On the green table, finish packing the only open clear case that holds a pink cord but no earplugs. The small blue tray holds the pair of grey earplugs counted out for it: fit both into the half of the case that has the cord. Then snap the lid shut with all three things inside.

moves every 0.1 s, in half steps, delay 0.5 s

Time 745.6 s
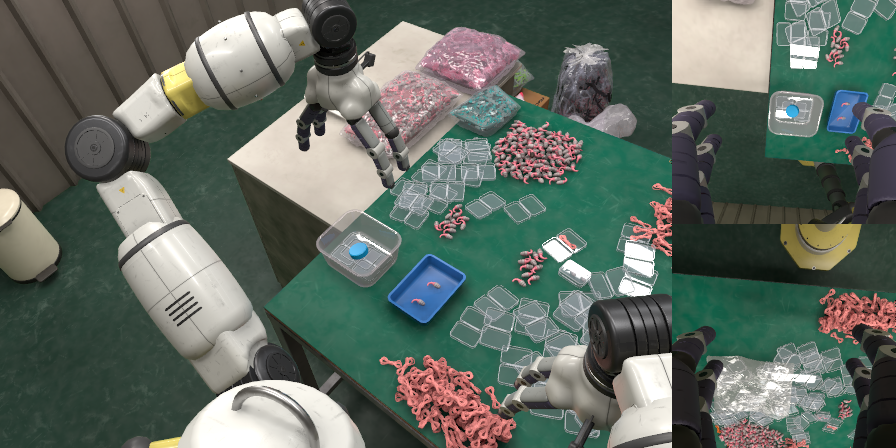C550 R564743330500600500421500561201t529383735i529616735m471616735r471384735e560677213 L477723485500600500579500439202t529617735i529383735m471383735r471617735e369668445

hold
R497494500e518530506 L500494500e499510511
R497478500e541570518 L500480500e498520533
R501464502e546580530 L500464500e500516541
R501454502e535568539 L498452501e505506540
R500454500e519552542 L499450498e509500536
R500464500e511534535 L503462500e510496531
R501472502e506520529 L503470500e509494529
R501480502e503504519 L500480500e507500528
R501494502 L500492500e508510522
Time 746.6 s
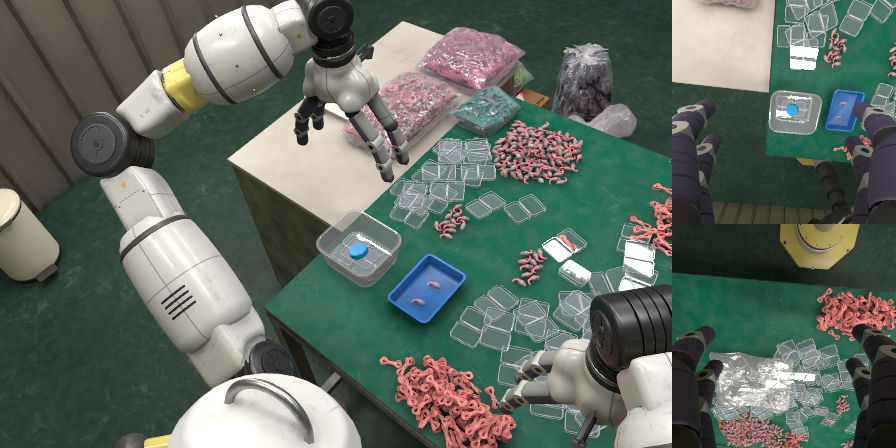C550 R563735330500600501421499561201t529383735i529616735m471616735r471384735e568691218 L476716485501600500579500439202t529617735i529383735m471383735r471617735e369671452

hold
hold
hold
hold
L503502497499502498500t500490500i500509500m500509500r500490500e496492495
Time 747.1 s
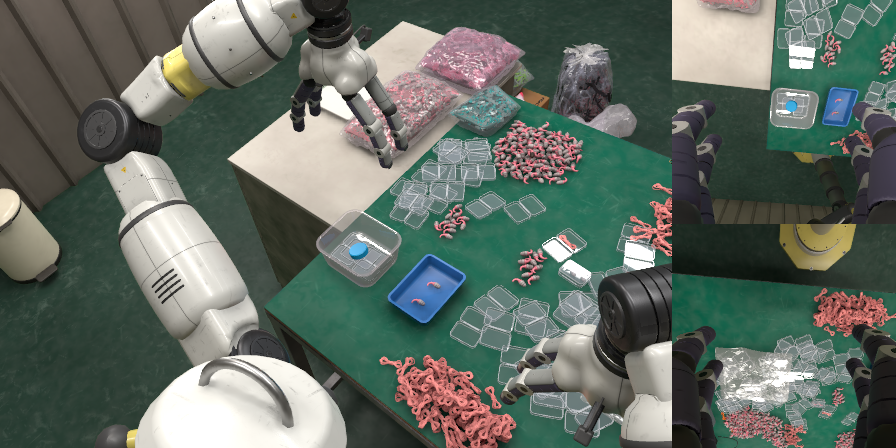C550 R564727330500600501421499561201t529383735i529616735m471616735r471384735e570695223 L476708485500600500579500439202t529617735i529383735m471383735r471617735e371671459

L508504494499506498500t500488500i500512500m500512500r500488500e493486488
L510504487498510494500t500490500i500511500m500511500r500489500e490480482
L516508482496514493500t500493500i500511500m500511500r500489500e485478479
L521510478497516490500t500495500i500511500m500511500r500489500e484478477
L525512474495518488500t500494500i500511500m500511500r500489500e483484480
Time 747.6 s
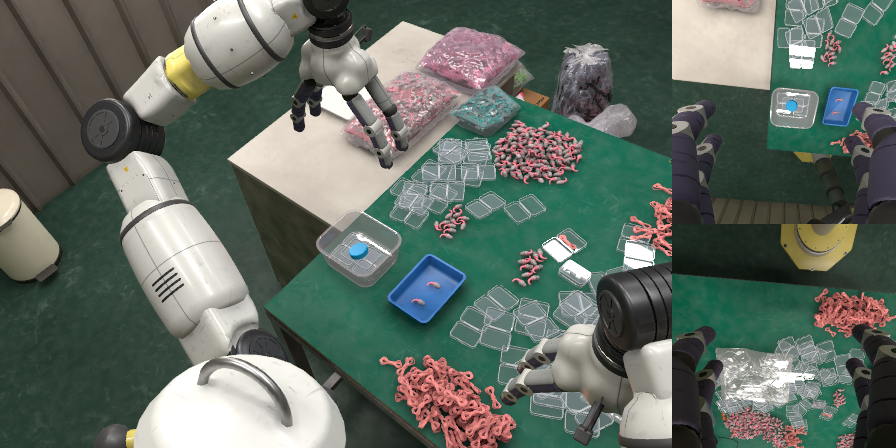C550 R564728330500600500421500561201t529383735i529616735m471616735r471384735e570695224 L477709485500600500579500439202t529616735i529384735m471384735r471616735e372672460

L525514471496520485500t500493500i500511500m500511500r500489500e483490483
L527514473496520485500t500492500i500511500m500511500r500489500e485510497
L525516471496520485500t500492500i500511500m500511500r500489500
R500500500 L527518473497520487500t500492500i500511500m500511500r500489500
L527518473497520487500t500492500i500511500m500511500r500489500
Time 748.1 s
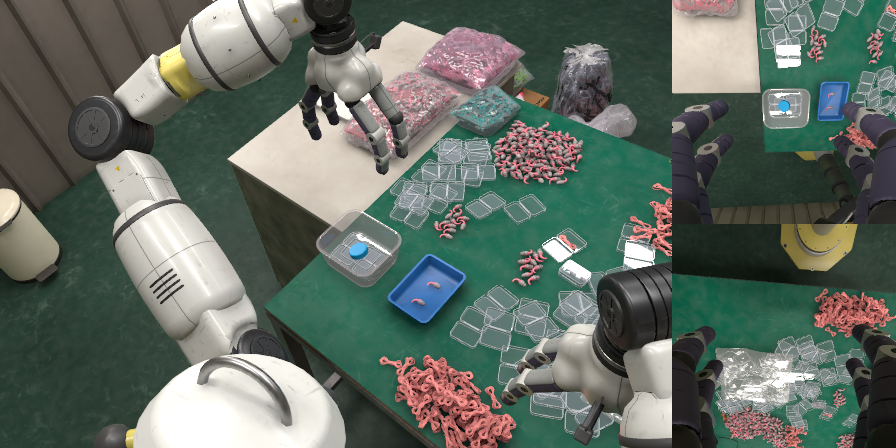C550 R564728330500600500421500561201t529383735i529616735m471616735r471384735e570695224 L482711479506600496569493428167t529599735i529406735m471406735r471594735e369665455

L525518471495520488500t500491500i500511500m500511500r500489500
L525522471497520490500t500491500i500511500m500511500r500488500
L525522474498518488500t500490500i500512500m500512500r500488500
L527522473498518488500t500490500i500512500m500512500r500488500
L524522472498520488500t500490500i500512500m500512500r500488500
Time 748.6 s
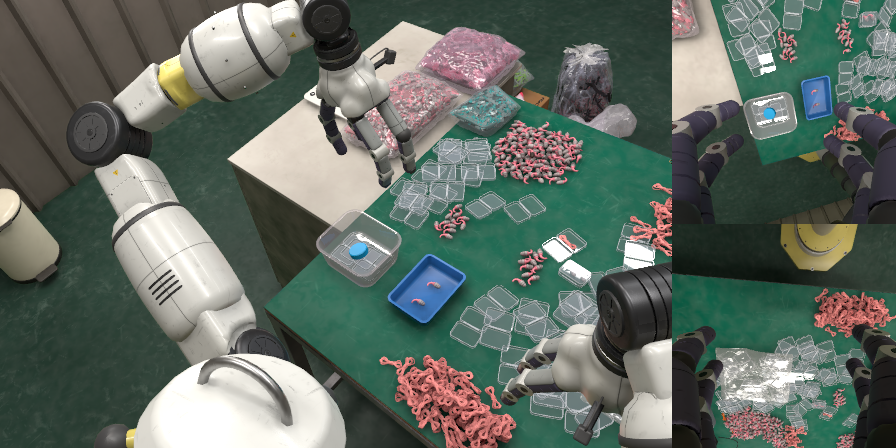C550 R564728330500600500421500561201t529383735i529616735m471616735r471384735e570695223 L489715472515598492555485418139t529587735i529422735m471422735r471578735e367670456

L527526473498520488500t500489500i500512500m500512500r500488500
L527526473501520489500t500489500i500512500m500512500r500488500
L524528472501520489500t500488500i500512500m500512500r500488500
L524528472501518489500t500488500i500513500m500513500r500487500
L524530475501518489500t500488500i500513500m500513500r500487500
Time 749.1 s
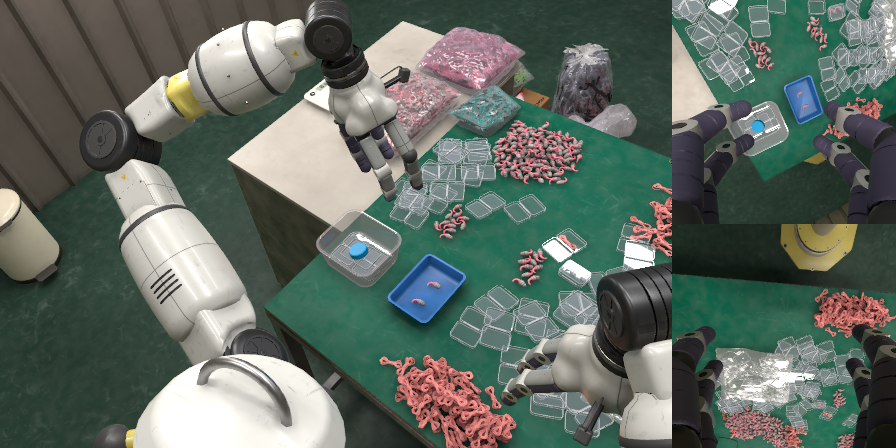C550 R564728330500600500421500561201t529383735i529616735m471616735r471384735e570695223 L497722464524596487534479408102t529569735i529442735m471442735r471558735e367682462

L524532475501518489500t500487500i500513500m500513500r500487500
L522534476501518489500t500487500i500506500m500506500r500494500
L522536474501520489500t500487500i500506500m500506500r500495500
L522536476503518487500t500496499i500502499m500502499r500498499
L521538478504518489500t500494498i500512497m500512497r500488497
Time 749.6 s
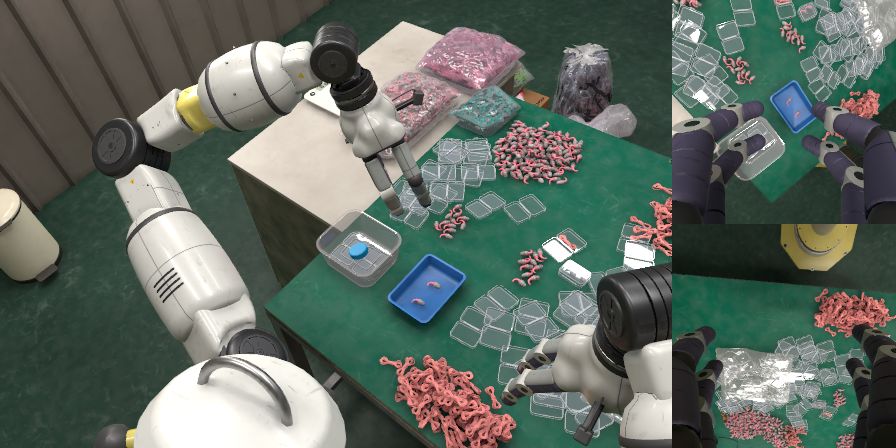C550 R564728330500600500421500561201t529383735i529616735m471616735r471384735e570695223 L504729457531594484516478404067t529552735i529459735m471459735r471540735e367689465

L521540478504518489500t500494500i500501500m500501500r500498500
L521542478503518487500t500496501i500499501m500499501r500501501
L519544479504518489500t500501501i500497501m500497501r500503501
L517544480505516488500t500499500i500498500m500498500r500502500
L517548480505516488500i500499500m500499500
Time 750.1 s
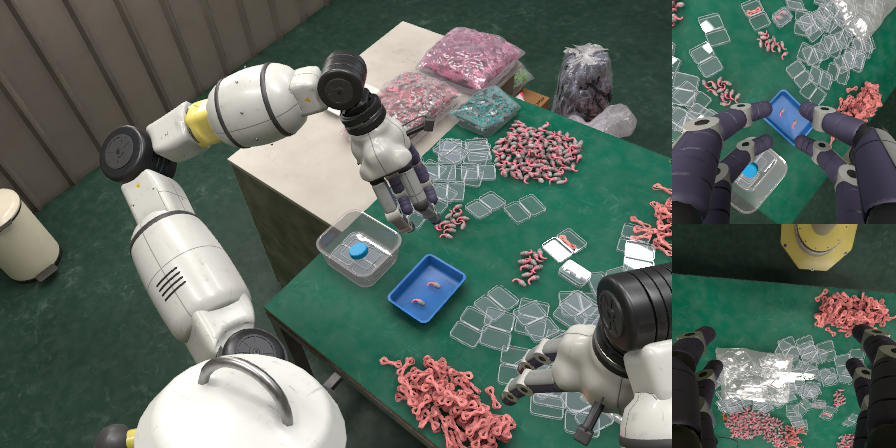C550 R564728330500600500421500561201t529383735i529616735m471616735r471384735e570695223 L511738450537591480497480402039t529535734i529470734m471470734r471530734e367696468

L514550483505518488500
L514552486505518488500
L514554486505516491500
L513556484507516489500
L513558487507516489500
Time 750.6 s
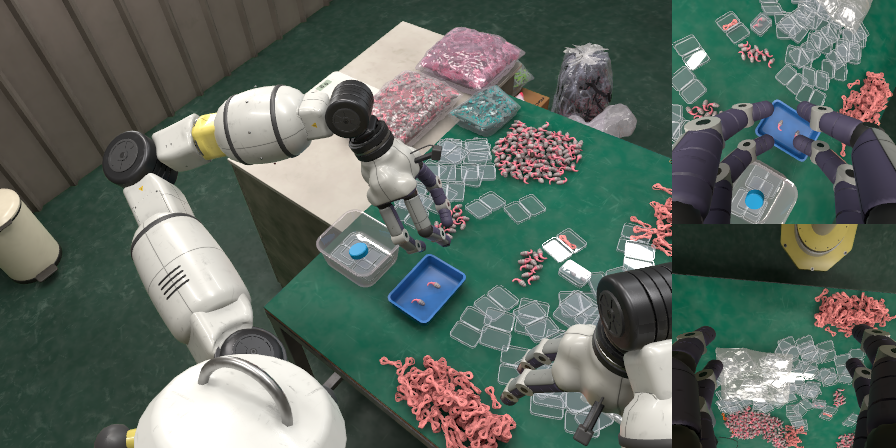C550 R564728330500600500421500561201t529383735i529616735m471616735r471384735e570695223 L517752443543587477476486404032t529530735i529471734m471471734r471528734e366702468

L507554489507514489500
L505548493506512492500
L503534495503508495500
L502520499502504496500
L500508500
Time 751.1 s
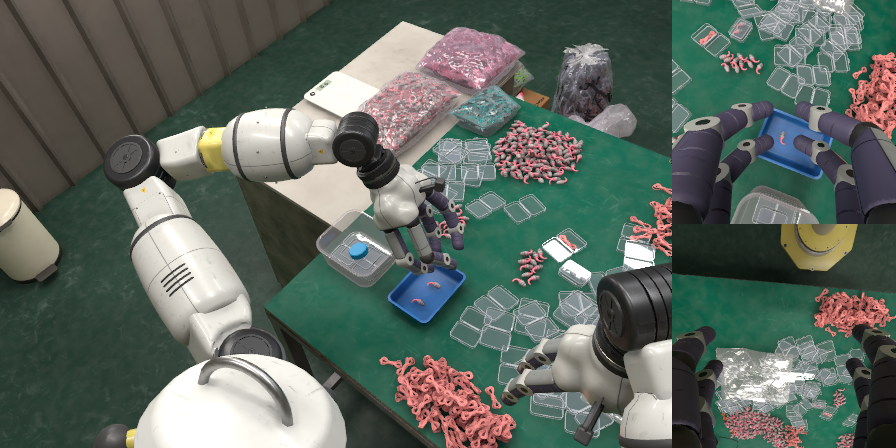C550 R564728330500600500421500561201t529383735i529616735m471616735r471384735e570695223 L521765439546585474460494408032t529529735i529471734m471471734r471529734e365704468

hold
hold
L500502500t500495500i500505500m500505500r500496500
L500506500501500502500
L500508500503498503500t500495500i500505500m500505500r500496500
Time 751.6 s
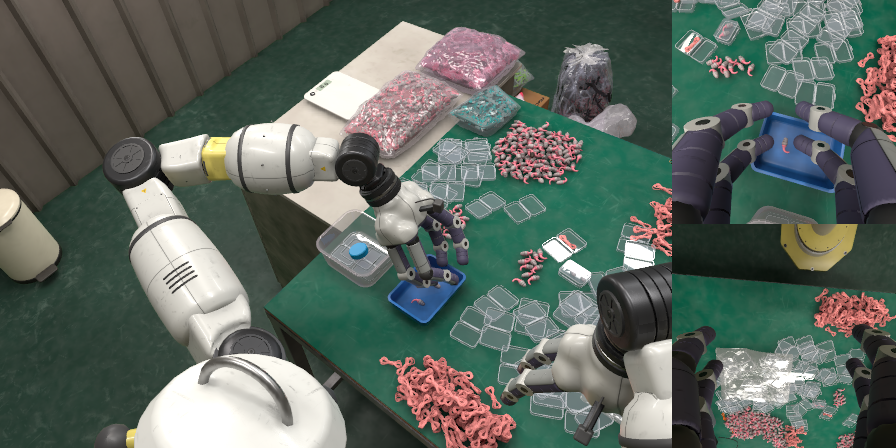C550 R564728330500600500421500561201t529383735i529616735m471616735r471384735e570695223 L523775437549583473452500412032t529529735i529471734m471471734r471529734e363705468

L500510497502496506500t500495500i500505500m500505500r500496500
L500510497t500495500i500505500m500505500r500496500
L502510499503498503500t500495500i500505500m500505500r500496500
L502512499503498503500t500495500i500505500m500505500r500496500
L500512497503498503500t500495500i500505500m500505500r500496500
L500512497t500495500i500505500m500505500r500496500
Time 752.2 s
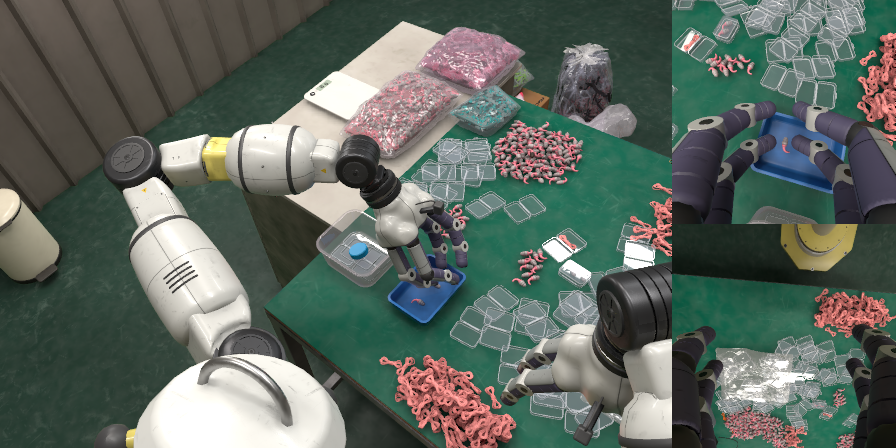C550 R564728330500600500421500561201t529383735i529616735m471616735r471384735e570695223 L522776437548584475453500412021t529523735i529477734m471477734r471524734e365705469

L499510498500500503500t500495500i500505500m500505500r500496500
L500510500500500503500t500495500i500505500m500505500r500496500
L500510500501498502500i500505500m500505500r500496500
L500510500r500495500
L500512500r500495500
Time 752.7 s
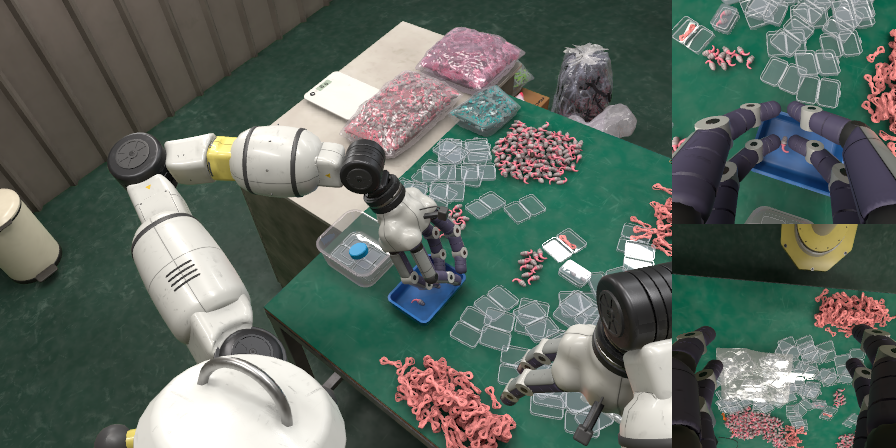C550 R564728330500600500421500561201t529383735i529616735m471616735r471384735e570695223 L523780437546586477455500411005t529515735i529484735m471484735r471518734e367704470

L500512500t500497499i500504498m500502499r500498499
L500512500t500495498i500506497m500505498r500497498
L500510500
L500510500i500506498m500505498r500496498
L500512500m500505498
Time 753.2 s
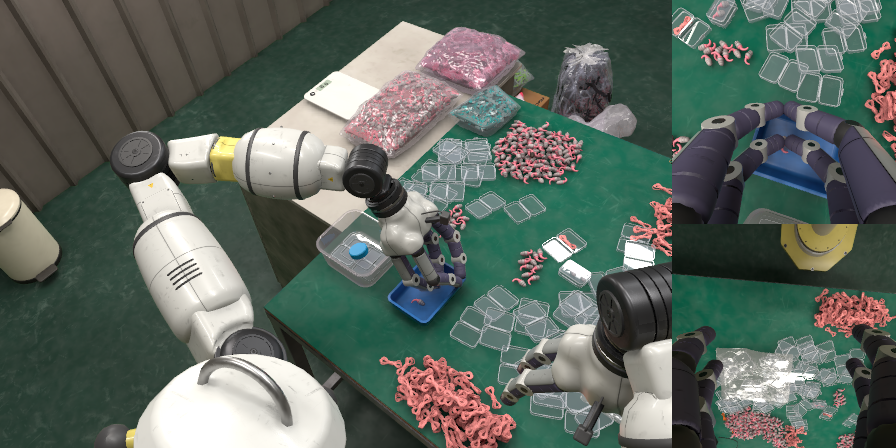C550 R564728330500600500421500561201t529383735i529616735m471616735r471384735e570695223 L523782437545587478456500410000t529511735i529488736m471490735r471514735e368704470

L500512500t500496498
L500500500r500497499
Lm500502499r500498499
Lt500497498i500505497m500501499r500499499
Lm500500499r500500499
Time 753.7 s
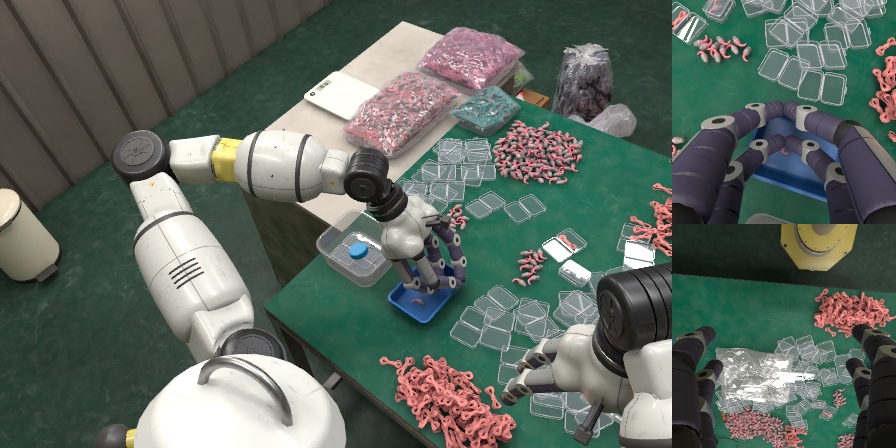C550 R564728330500600500421500561201t529383735i529616735m471616735r471384735e570695223 L523785437545587478456500410000t529510735i529489735m471491735r471513734e368703470

Li500505498m500499499
Lm500499500r500501500
Lt500497499i500504499m500498500
Li500504498r500502500
Lm500498500r500502500
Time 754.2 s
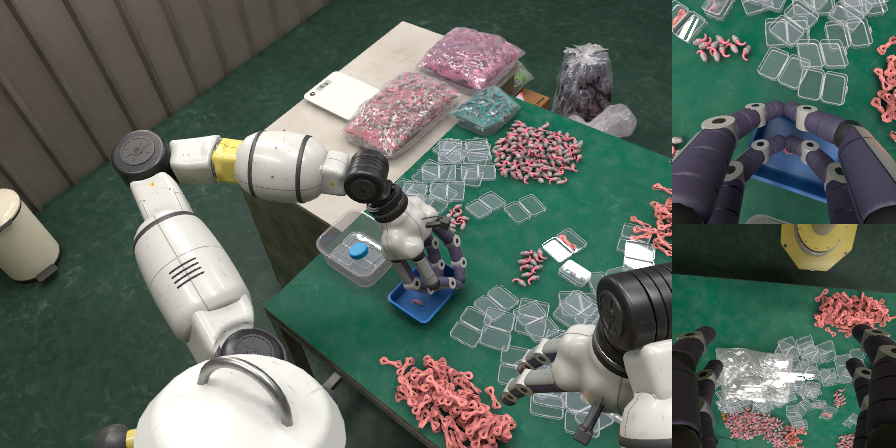C550 R564728330500600500421500561201t529383735i529616735m471616735r471384735e570695223 L523786437545587478456500410000t529510735i529489735m471493733r471512733e368703470

L500504500t500497499
L497504497500498500500t500498499
L495502491499492496500
L491500486496486493500m500501500
L490500485495484491500m500502500r500499500
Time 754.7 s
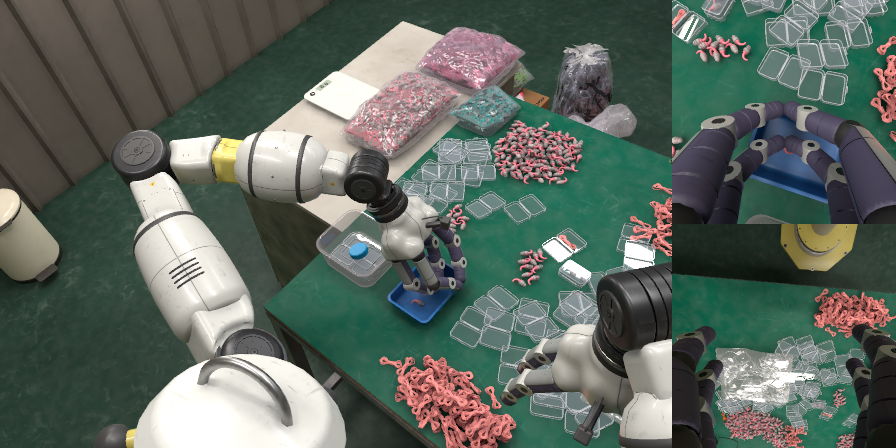C550 R564728330500600500421500561201t529383735i529616735m471616735r471384735e570695223 L523786437545587478456500410000t529511735i529489735m471491733r471513733e368703470

L493498485496486493500i500503499m500503500r500498500
L497494490r500497500
L497492497498500494500m500503500
L494494502495506488500m500503499
L490496503492512481500t500499498m500502499
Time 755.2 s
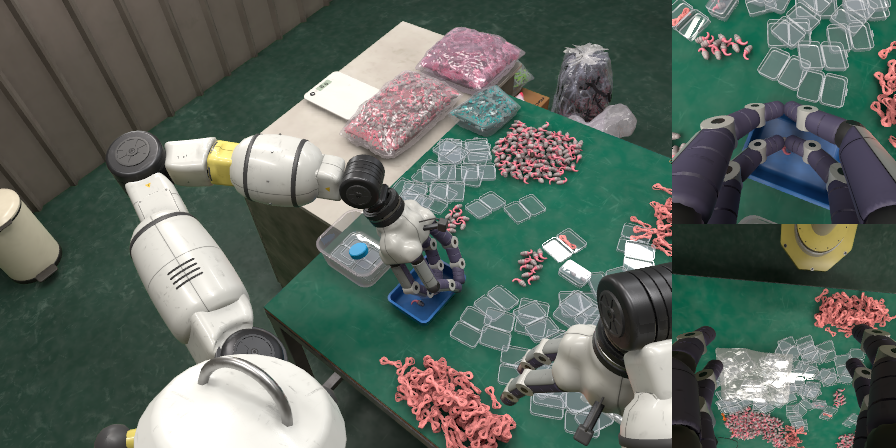C550 R564728330500600500421500561201t529383735i529616735m471616735r471384735e570695223 L522786435548585480461500408000t529511735i529489734m471489733r471514733e365702468

L489496506488514476500t500503499i500498499m500498500r500501500
L491496508488514476500t500508500i500492500m500491501r500506501
L492496509489514478500t500510501i500489501m500489501r500508501
L494496505492512481500
Lt500503500i500496500r500502500
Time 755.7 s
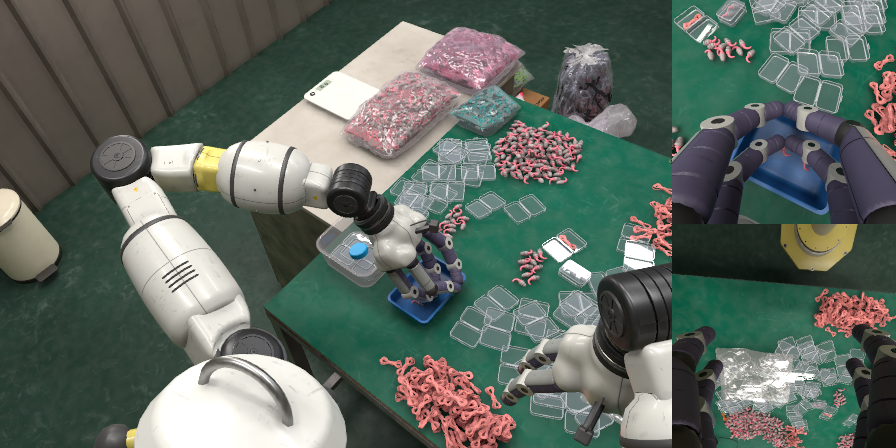C550 R564728330500600500421500561201t529383735i529616735m471616735r471384735e570695223 L521785433555581480465500406000t529511735i529489735m471491734r471514734e358701464

L499500498497500497500m500499500
Lt500499500i500501500
hold
Lt500499500
hold
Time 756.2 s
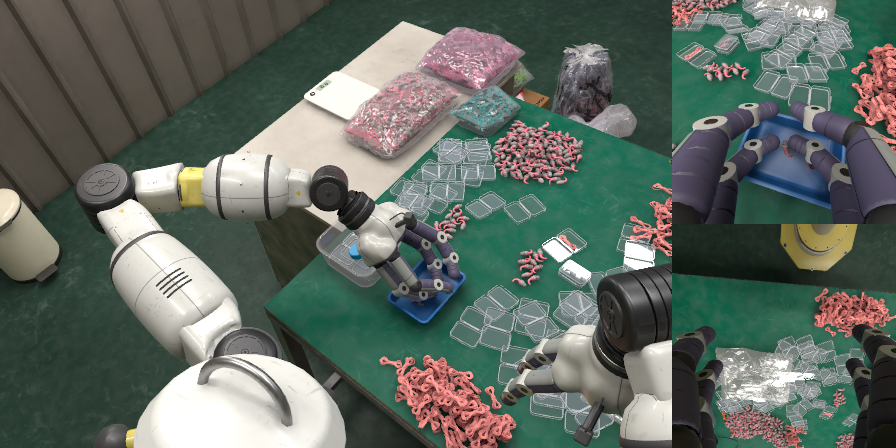C550 R564728330500600500421500561201t529383735i529616735m471616735r471384735e570695223 L519783434568564464453501412018t529522735i529478735m471480735r471521735e345715457

L497502500501492502500i500501500m500501500
L494506499501480504500t500499500r500499500
L494506499503478503500
L496508498501484502500
L497510500500492500500
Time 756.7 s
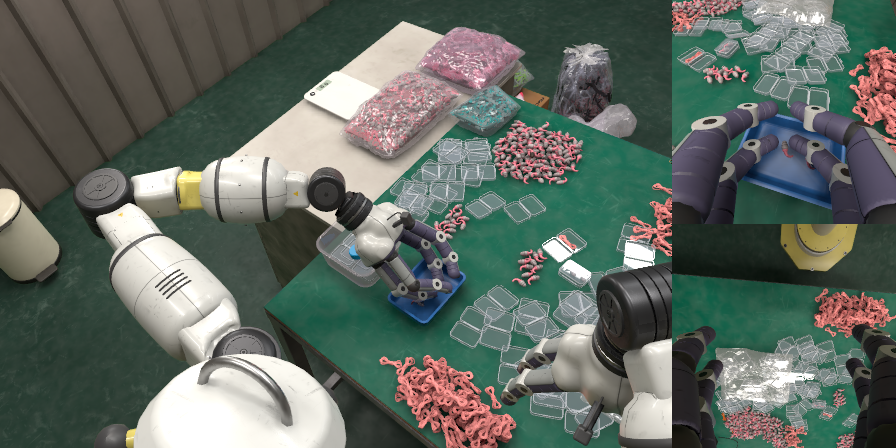C550 R564728330500600500421500561201t529383735i529616735m471616735r471384735e570695223 L519783434568564464453500412016t529521734i529479735m471479735r471521735e345715456

L498512501500496500500
L498508501
hold
hold
Lt500498500i500503500m500503500r500497500
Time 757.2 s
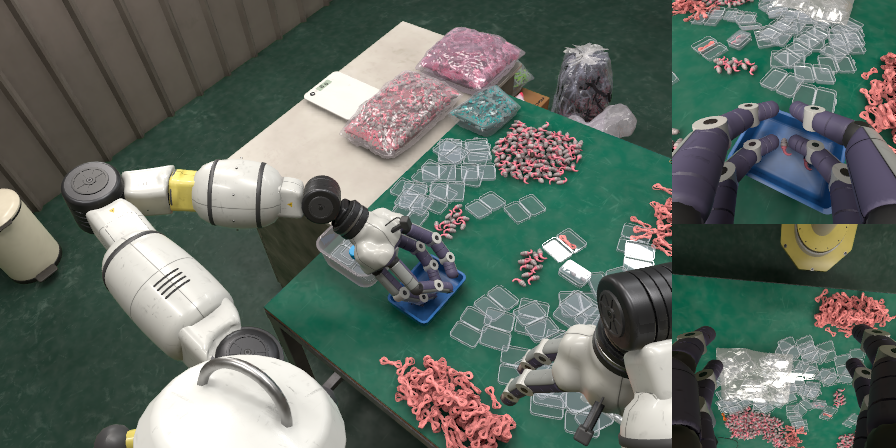C550 R564728330500600500421500561201t529383735i529616735m471616735r471384735e570695224 L518784434571566474465500406014t529520734i529480735m471480735r471520735e343706453

Lt500495500i500506500m500505500r500495500
Lm500506500r500495500
Lt500495500i500506500m500506500r500495500
Lt500495500i500506500m500506500r500495500
Lt500495500m500501499r500499499
Lt500500499i500502499m500503499r500497499
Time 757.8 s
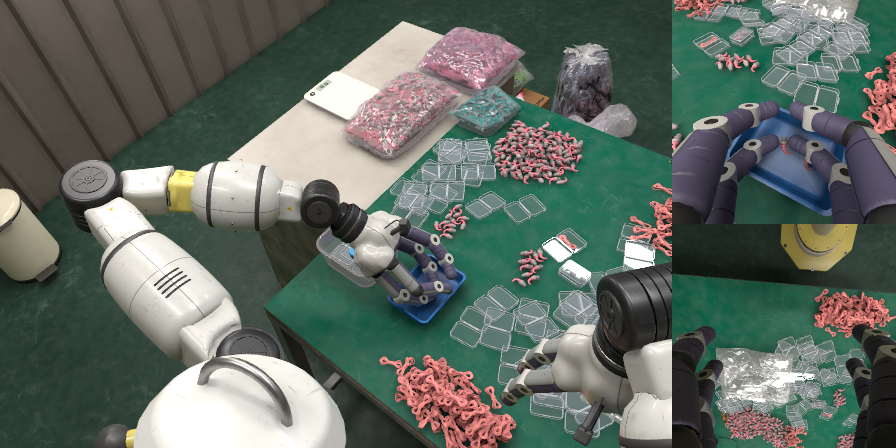C550 R564728330500600500421500561201t529383735i529616735m471616735r471384735e570695223 L518786435571566475467500406012t529519734i529481735m471481735r471519735e343705453

L502500499t500500499i500502498m500504498r500496498
L500494500
L500484500
L500476500
L500482497
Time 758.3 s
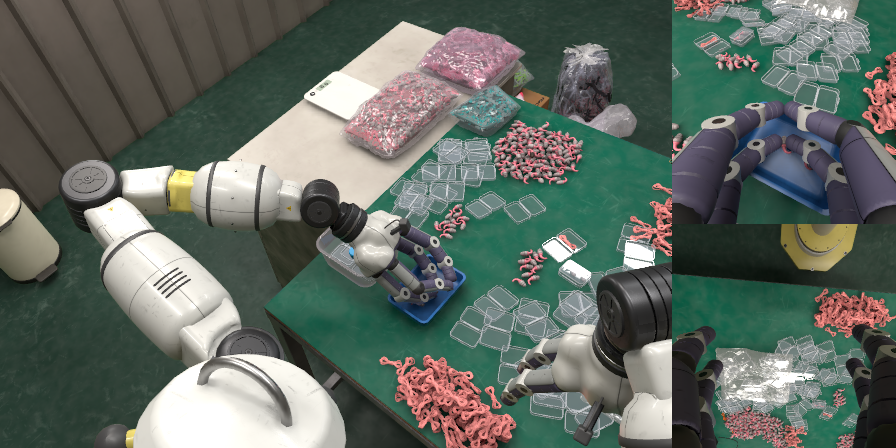C550 R564728330500600500421500561201t529383735i529616735m471616735r471384735e570695223 L518786435571566475467500406000t529512735i529488735m471485735r471515735e343705453

L502492499
Lr500499500
hold
hold
L500488500501500502500t500504500i500497500m500497500r500503500
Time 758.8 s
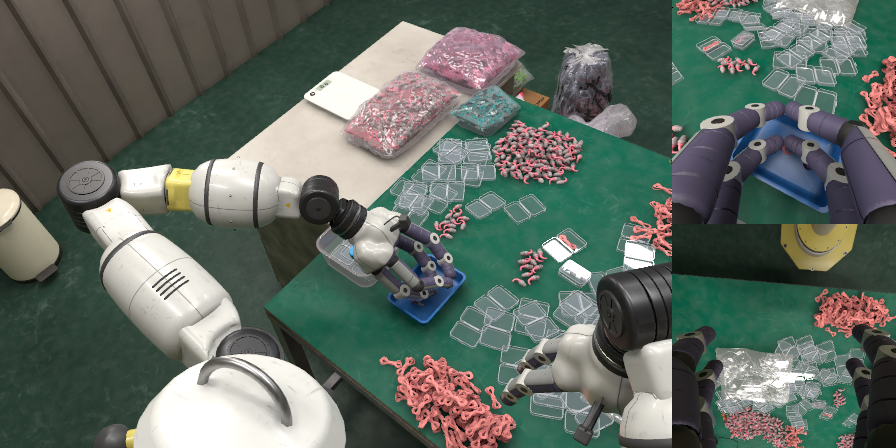C550 R564728330500600500421500561201t529383735i529616735m471616735r471384735e570695223 L518782434571566475467500406000t529513734i529489734m471488734r471513734e342704452

L503470500504500507500t500516501i500483501m500484501r500516501
L506450498504500515500t500527501i500472501m500472501r500527501e520476515
L507436496506500516500t500524500i500473500m500474500r500525500
L507438499506500516500
L506452498505502512500
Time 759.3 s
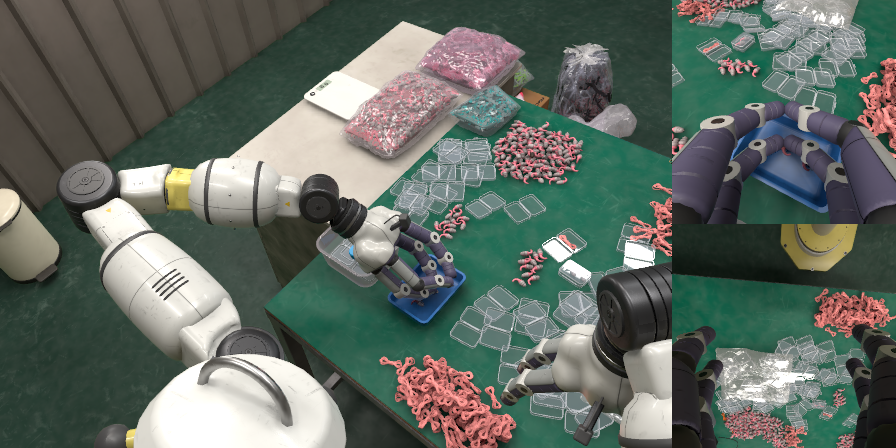C550 R564728330500600500421500561201t529383735i529616735m471616735r471384735e570695223 L518781434571566475467500406000t529513734i529488734m471488734r471513734e342704452

L506474498
L503492500498500501500r500501500
hold
hold
hold
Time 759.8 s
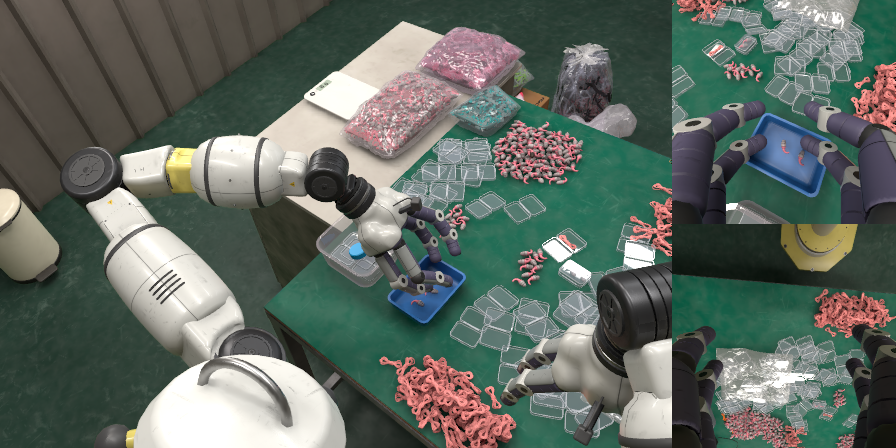C550 R564728329500600500421500561201t529383735i529616735m471616735r471384735e570695224 L519767434562576479468501405058t529542734i529458734m471459734r471541734e348698455

Lt500506502i500494502m500493502r500506502
Lt500520505i500474506m500473506r500527506
Lt500551505i500448504m500448504r500552504
Lt500561499i500442499m500443499r500558499
Lt500544495i500456494m500457494r500544494
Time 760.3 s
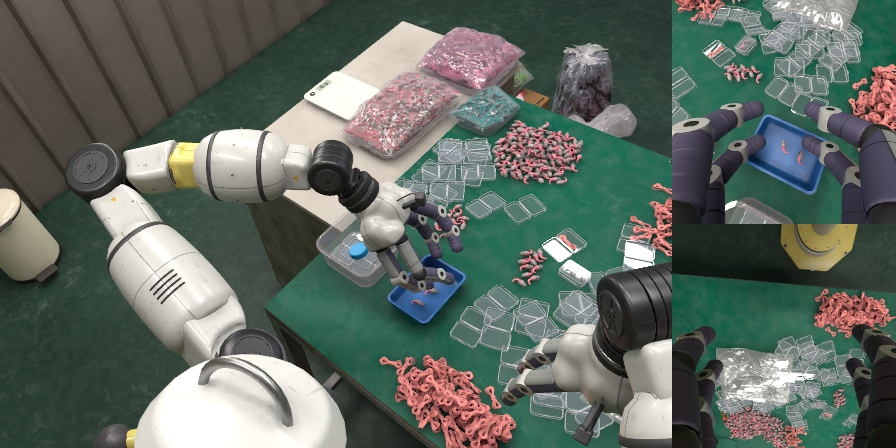C550 R564728330500600500421500561201t529383735i529616735m471616735r471384735e570695224 L519765434561577479467500406060t529543734i529457734m471458734r471542734e350697457

Lt500521495i500476495m500476495r500524495
Lt500508497i500490497r500510497
Lt500506499
Lt500504499
Lt500499500
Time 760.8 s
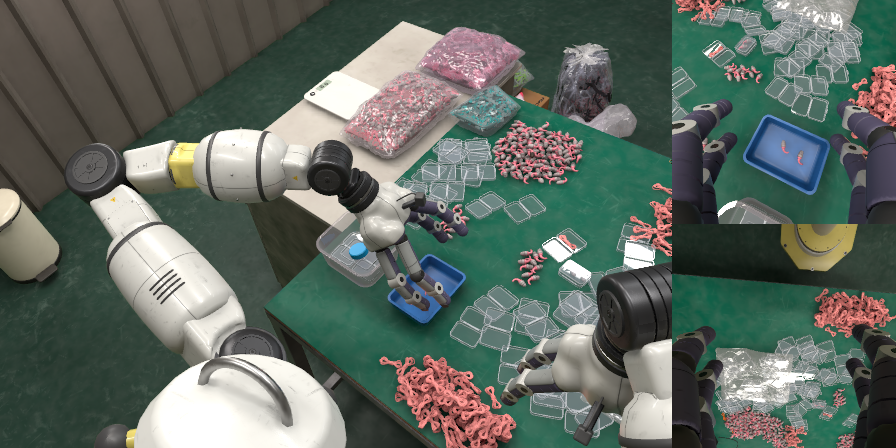C550 R564728330500600500421500561201t529383735i529616735m471616735r471384735e570695223 L519765434561577479467500406179t529604738i529399739m471399739r471601739e350697457

Lt500485500i500509500m500509500r500491500
Lt500487500i500512500m500512500r500488500
L502502499t500490500i500511500m500511500r500489500
L502504499t500494500i500511500m500510500r500489500
Lt500495500i500511500m500511500r500489500
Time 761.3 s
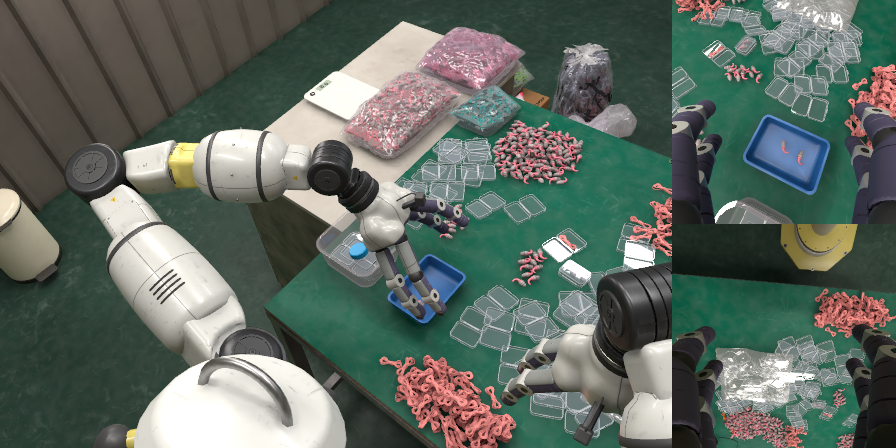C550 R564728330500600500421500561201t529383735i529616735m471616735r471384735e570695223 L519765434561577479467500406202t529619734i529383735m471383735r471616735e350697457

L500504500501500502500t500495500i500511500m500510500r500489500
L502504499t500494500i500511500m500510500r500489500
L503506500t500492500i500511500m500511500r500489500
Lt500492500i500511500m500510500r500489500
L500504500t500492500i500511500m500511500r500489500
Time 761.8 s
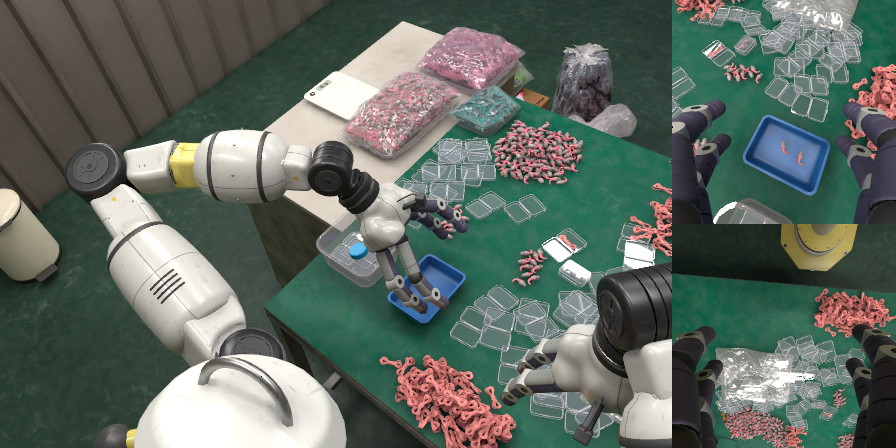C550 R564728330500600500421500561201t529383735i529616735m471616735r471384735e570695223 L519766434561577479467500406174t529601735i529401735m471400735r471599735e350697457

L502506499t500492500i500511500m500511500r500489500
L502506499t500491500i500512500m500511500r500489500
L502506499501498502500t500491500i500512500m500511500r500488500
L502504499t500490500i500512500m500511500r500488500
L502506499t500490500i500512500m500511500r500488500
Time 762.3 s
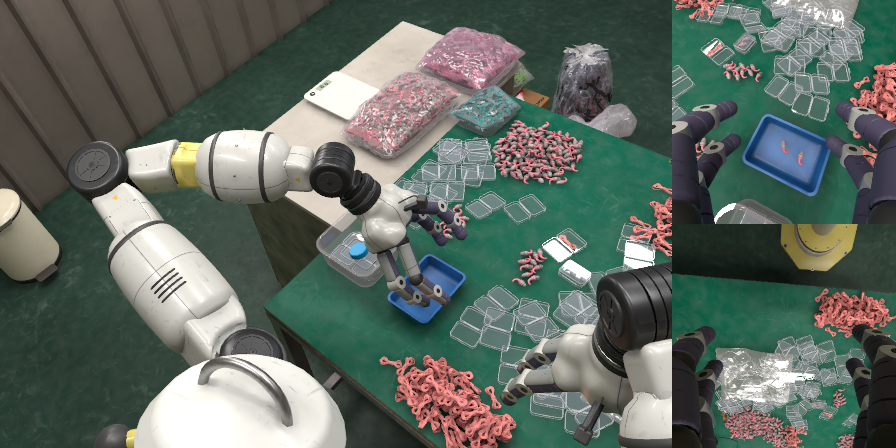C550 R564728330500600500421500561201t529383735i529616735m471616735r471384735e570695223 L519767434560577479467500406142t529588735i529420735m471419735r471580735e351697457

L501508502t500490500i500512500m500512500r500488500
L503506500t500489500i500512500m500512500r500488500
L502506499t500489500i500512493m500512498r500488493
L500506500500498503500t500488499i500512485m500513489r500488485
L500506500t500488500i500513478m500512484r500487478
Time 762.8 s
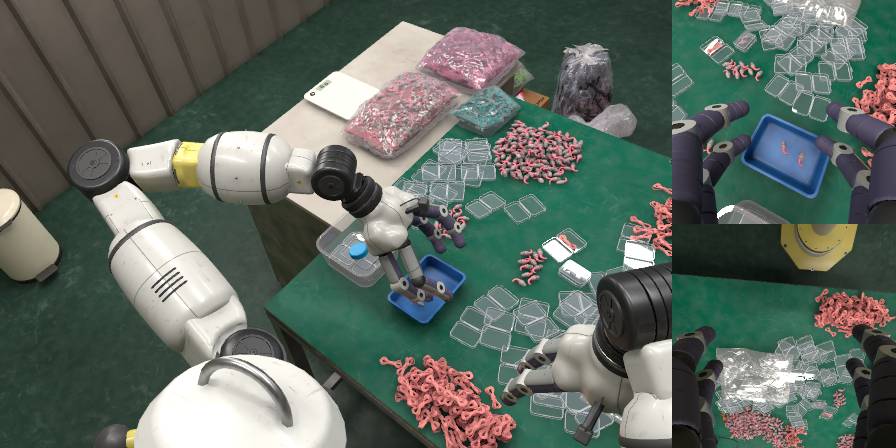C550 R564728330500600500421500561201t529383735i529616735m471616735r471384735e570695223 L520769434560578480468500405108t529573735i529439735m471436735r471561735e352696458

L502506499t500488495i500511484m500512480r500489484
L502508499t500488487i500510491m500510486r500490491
L503508500t500489482i500503498m500510493r500497498
L503506500501500502500t500489482i500504499m500502498r500496499
L503506500t500491490i500503500m500503500r500497500
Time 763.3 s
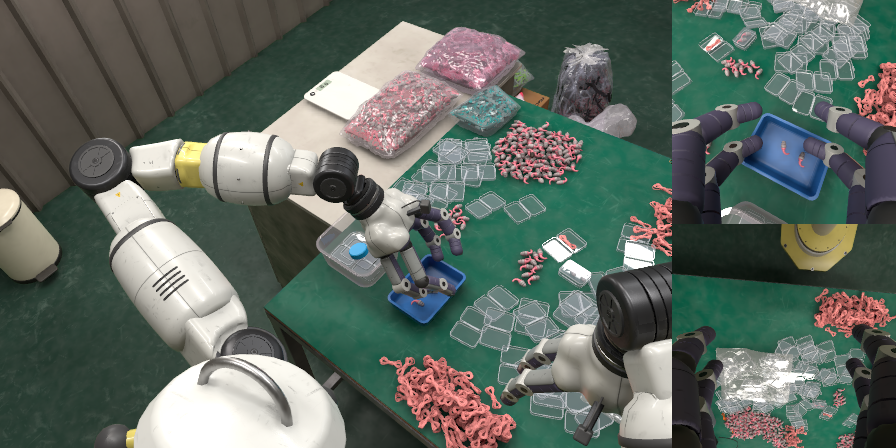C550 R564728330500600500421500561201t529383735i529616735m471616735r471384735e570695223 L520770434559578481469500405072t529556734i529458723m471456728r471542723e353696458

L502506499t500493495m500502500
L502508499500498500500t500497501i500501500m500501500r500499500
L502508499t500501501i500508497m500509497r500492497
L502506499t500498499i500501500m500501500r500499500
L503506500501500502500i500498501r500501501
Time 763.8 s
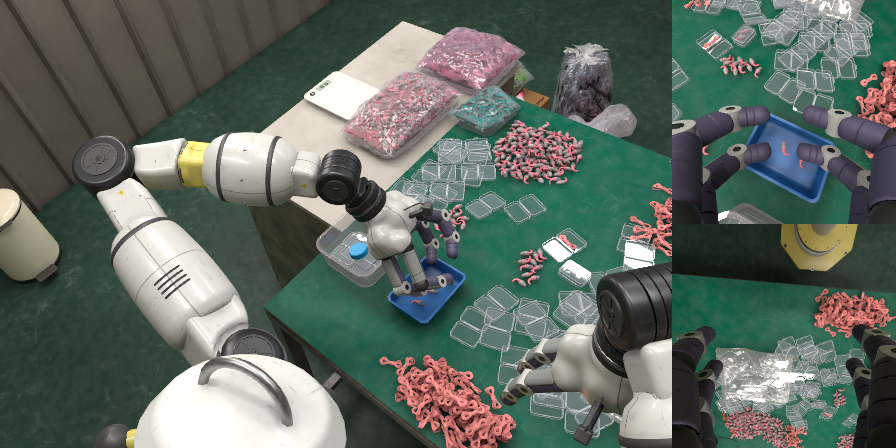C550 R564728330500600500421500561201t529383735i529616735m471616735r471384735e570695223 L521772434559579481469500405040t529535713i529469711m471469711r471531711e354695459

L503508500
L503508500500498503500
L502508499r500501500
L502508499
L502508499
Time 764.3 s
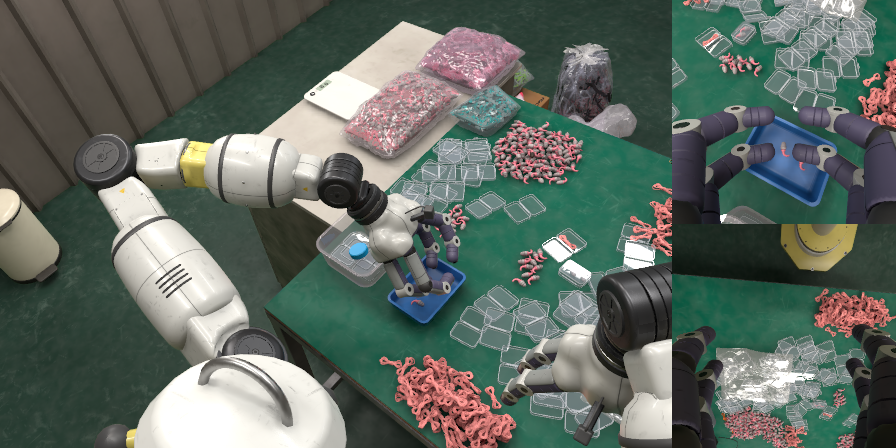C550 R564728330500600500421500561201t529383735i529616735m471616735r471384735e570695223 L521774433558579481470500405030t529530711i529474710m471474710r471526710e355694460

L503508500
L503508500501498502500
L502508499
L502506499
L503506500
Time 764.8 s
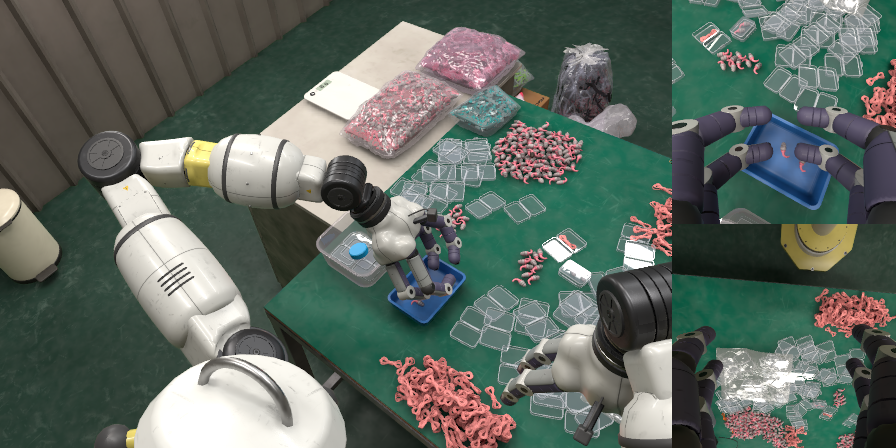C550 R564728330500600500421500561201t529383735i529616735m471616735r471384735e570695224 L522777433557580482470500404032t529529710i529471711m471472711r471528711e357694461

L503508500501500502500
L502508499
L502506499
L500504500500498500500
hold
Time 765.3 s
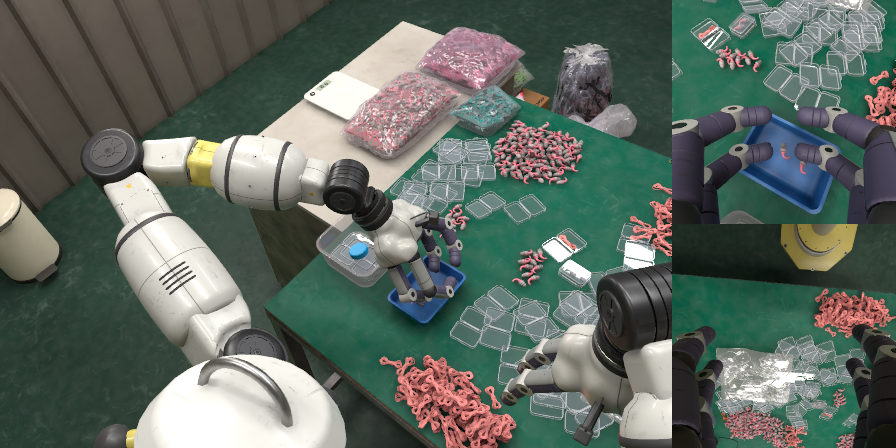C550 R564728330500600500421500561201t529383735i529616735m471616735r471384735e570695224 L523779433557580483471500404032t529529710i529471711m471472711r471529711e359693462

hold
L500510500t500496500i500504500m500504500r500496500
L500518500499500498500t500495500i500505500m500505500r500495500
L500522500497500497500i500505500m500505500r500495500
L500520500499498496500t500497500i500505500m500505500r500495500
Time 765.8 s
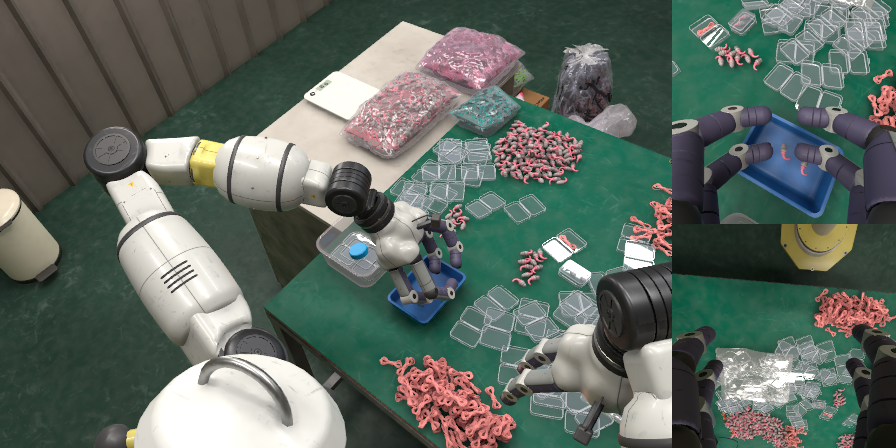C550 R564728330500600500421500561201t529383735i529616735m471616735r471384735e570695224 L523780433557581484472500404032t529529710i529471711m471472711r471529711e360693462

L500520500t500497500i500505500m500504500r500496500
L499516498500500497500t500497500r500497500
L497510500t500501500i500501500
Lt500499499i500503498m500504498r500496498
Lt500498500i500501500m500501500r500499500
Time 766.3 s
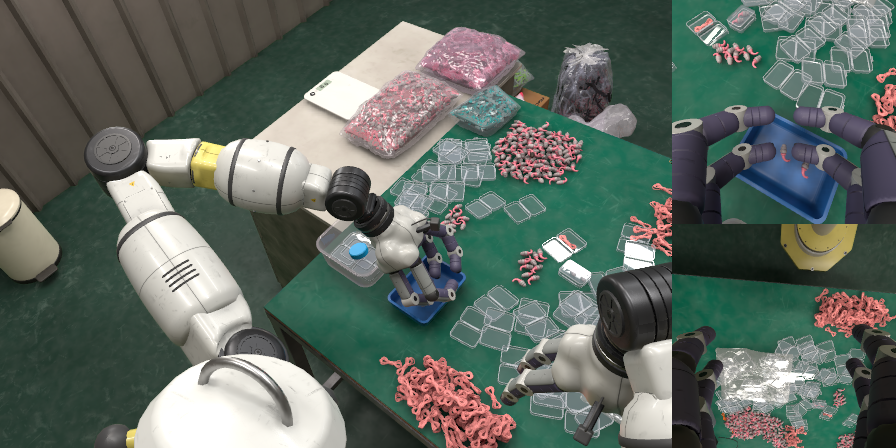C550 R564728330500600500421500561201t529383735i529616735m471616735r471384735e570695223 L523784433558580483472500404022t529524710i529476711m471477711r471524711e360693462

Lt500498500i500503499m500502499r500498499
L500502500t500499501i500499501m500498501r500502501
L503510500
L504516499
L503516500
